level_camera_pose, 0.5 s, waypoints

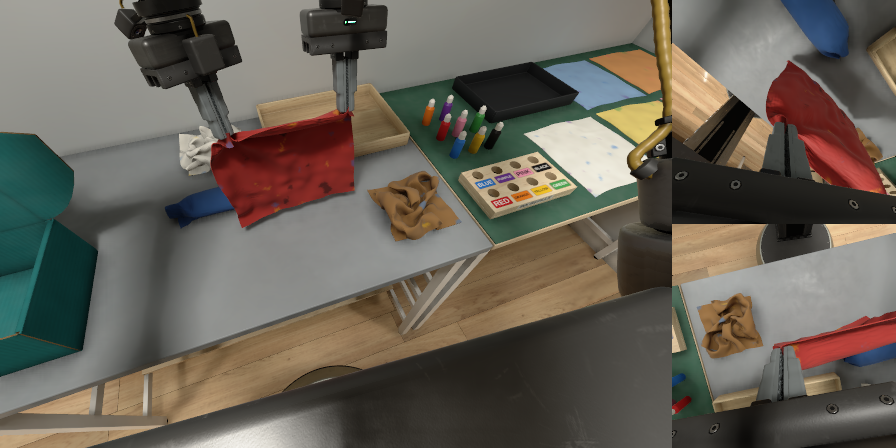R 15 256 416, 4 97 -26, -94 -5 -33, 2. L -168 255 349, 13 97 -22, 62 9 78, 2. Base. Head -14 55. Camera 514, 0 82 57, 100 0 0
R504564354504597474406495467002 L458564337513597478562509578002 B500500500 E500500

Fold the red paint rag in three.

R507575345502598479406495466004 L461575328512598483569504572004
